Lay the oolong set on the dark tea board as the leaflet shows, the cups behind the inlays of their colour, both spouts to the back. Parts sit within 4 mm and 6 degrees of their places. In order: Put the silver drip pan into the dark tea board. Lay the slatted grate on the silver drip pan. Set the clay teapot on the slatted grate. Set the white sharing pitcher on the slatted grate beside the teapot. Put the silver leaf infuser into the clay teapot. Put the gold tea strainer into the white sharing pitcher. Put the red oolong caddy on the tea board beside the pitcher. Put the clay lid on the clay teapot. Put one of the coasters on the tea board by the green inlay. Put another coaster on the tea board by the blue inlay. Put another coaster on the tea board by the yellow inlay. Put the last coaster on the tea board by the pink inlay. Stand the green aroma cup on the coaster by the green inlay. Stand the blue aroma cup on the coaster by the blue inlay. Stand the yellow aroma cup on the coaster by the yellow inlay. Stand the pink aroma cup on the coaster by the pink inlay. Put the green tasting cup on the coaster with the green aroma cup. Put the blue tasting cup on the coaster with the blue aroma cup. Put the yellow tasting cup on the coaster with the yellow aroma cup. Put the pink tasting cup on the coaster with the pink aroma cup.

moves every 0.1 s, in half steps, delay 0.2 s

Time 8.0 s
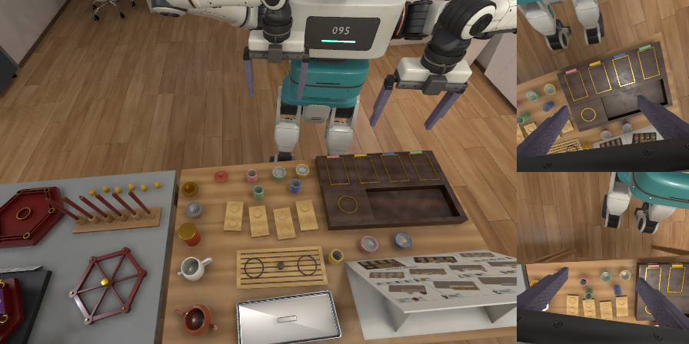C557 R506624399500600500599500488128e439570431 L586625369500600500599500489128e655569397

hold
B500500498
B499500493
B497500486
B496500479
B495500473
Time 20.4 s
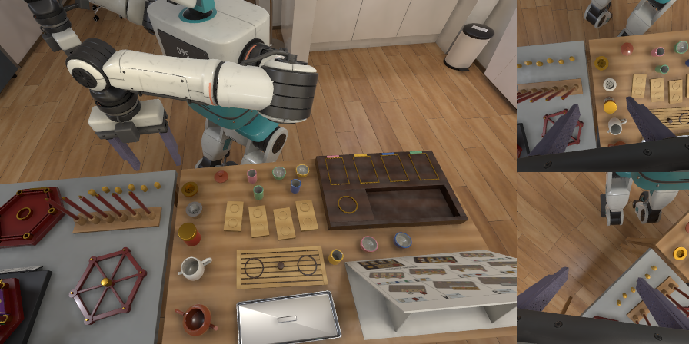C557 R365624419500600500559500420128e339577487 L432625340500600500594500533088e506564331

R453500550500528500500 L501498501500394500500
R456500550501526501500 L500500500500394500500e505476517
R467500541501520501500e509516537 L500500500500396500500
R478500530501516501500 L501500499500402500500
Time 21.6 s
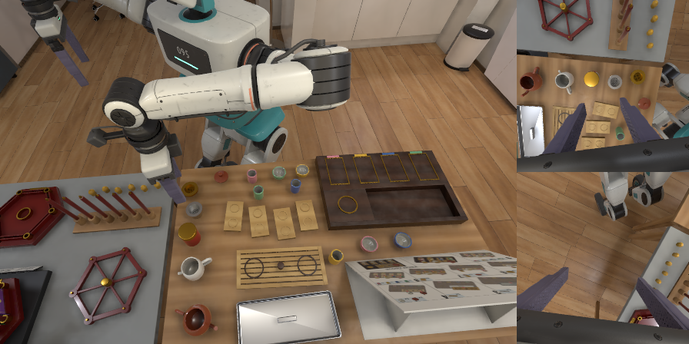C557 R351624434500600500535499406128e341585503 L448637325499600500462499593064e523565332

L563546438499462499500e551560492
L563546438499462499500
L563548436500464500500e541550501
L562548437500464500500e538548504
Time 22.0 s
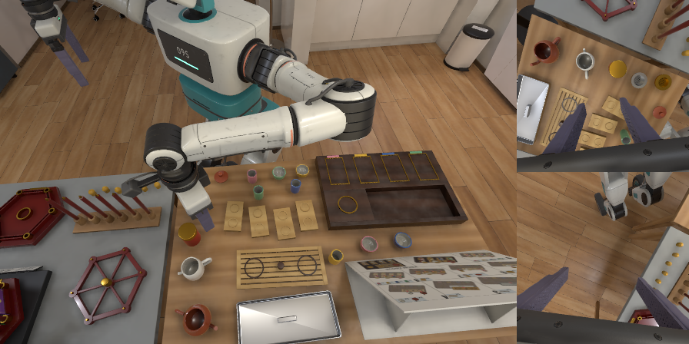C557 R351624434500600500535500406128e341585503 L462648311500600500437500578064e535578331

L563546438499462499500
L563546438499462499500
L562546437499464499500
L562546437499464499500e522534507
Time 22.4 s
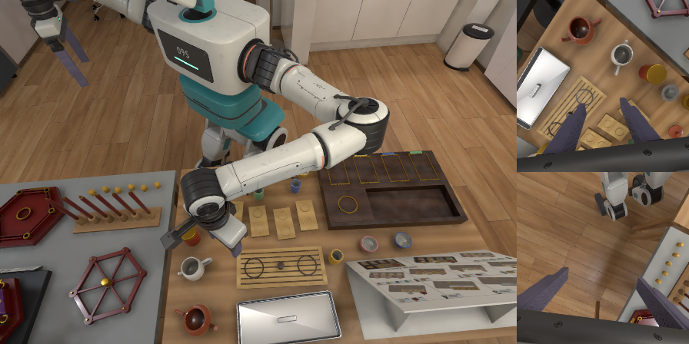C557 R351624434500600500535500406128e341585503 L476658297500600501417499556064e542588332

L562546437497462500500e518532505
L563548436497462500500e511520503
L562546437500464500500e503514500
L563546438500464500500e497512497
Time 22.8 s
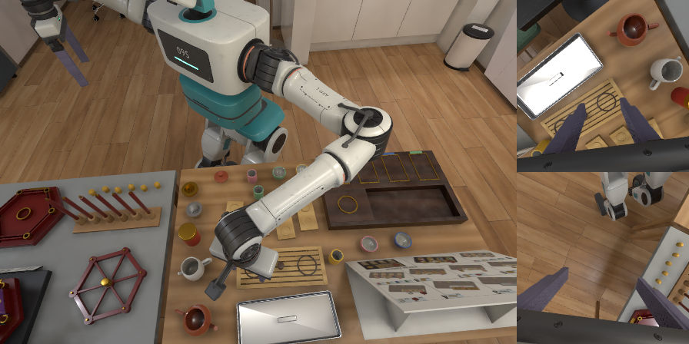C557 R351624434500600500535500406128e341585503 L490669283500600500405500530064e546594333

L562546437499464499500
L560546438497464500500
L553544445497468500500
L542540457499474499500
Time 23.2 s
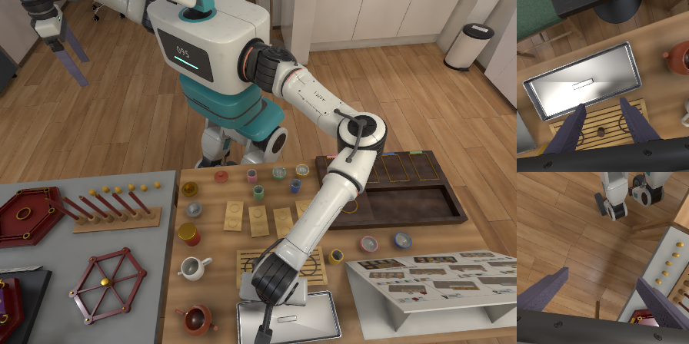C557 R351624434500600500535500406128e341585503 L504680269500600501400500502064e543596331

L524532473499484499500
L511522488
L503512495497498500500
hold
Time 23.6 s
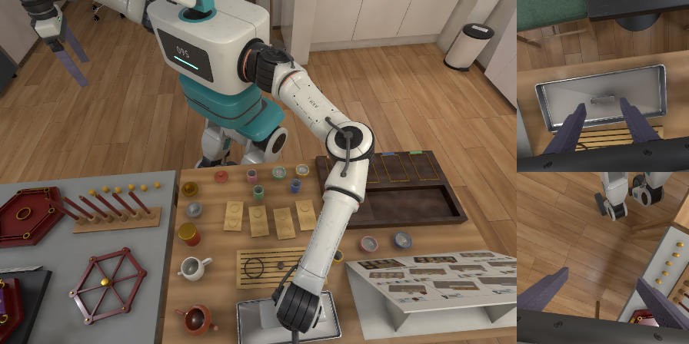C557 R351624434500600500535500406128e341585503 L511687262500600501401500489064e539599328

hold
hold
L499506499
L497514497
L497524497
